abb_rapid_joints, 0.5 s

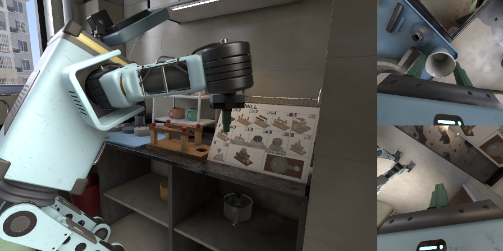R joints 142 71 -105 118 -81 92 -11, 433 -354 201, 1 -1 -100, 85 -52 1, 0. L joints 122 106 -106 76 93 -77 14, 246 758 55, 0 0 -100, -71 70 0, 65. Torso joints 372. Base. Camera -155 -873 363, 62 76 -19, 78 -63 1
T_ROB_R: MoveAbsJ [142.4,70.7,-104.7,118.5,-80.9,92.4,-11.4], vmax, fine, tool0;
T_ROB_R: g_MoveTo 0.0;
T_ROB_L: MoveAbsJ [122.4,106.3,-106.1,75.7,92.6,-77.0,14.4], vmax, fine, tool0;
T_ROB_L: g_MoveTo 65.3;
Set_torso [372.4];
Set_base [0.0,0.0,0.0];

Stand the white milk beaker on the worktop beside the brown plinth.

T_ROB_R: g_MoveTo 0.1;
T_ROB_L: MoveAbsJ [121.8,107.8,-98.5,78.7,90.6,-83.7,15.1], vmax, fine, tool0;
T_ROB_L: g_MoveTo 62.6;
Set_base [0.0,0.1,0.0];
